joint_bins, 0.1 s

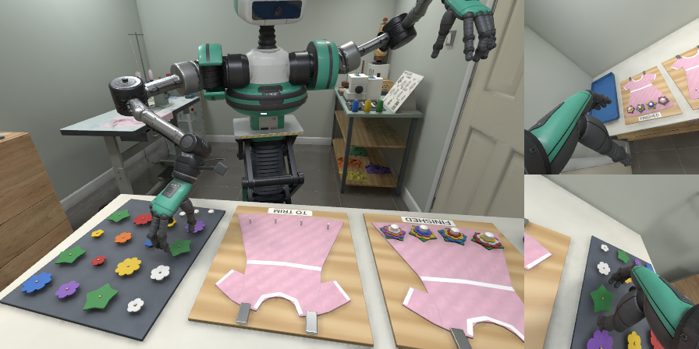R joints 87 56 -98 101 -138 77 -81, 559 -303 848, 2 -1 -100, 73 -68 2, 65, tips 15 7 124, 24 87 126, 6 86 125, -10 40 66, -22 39 60. L joints 17 110 19 103 105 -77 20, 446 396 1220, 0 0 -100, -100 0 0, 96, tips 15 12 123, 21 -106 124, 4 -106 125, -13 -107 122, -28 -104 102. Torso joints 248. Base. Camera 1083 -152 1264, -89 10 -45, 13 99 -3

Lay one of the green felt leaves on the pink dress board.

126 126 127 125 127 126 129 173 128 128 128 128 128 128 128 128 128 128 128 128 128 128 128 128 128 128 128 128 128 128 255 128 128 128 128 128 128 128 128 128 128 128 128 128 128 128 128 128 128 128
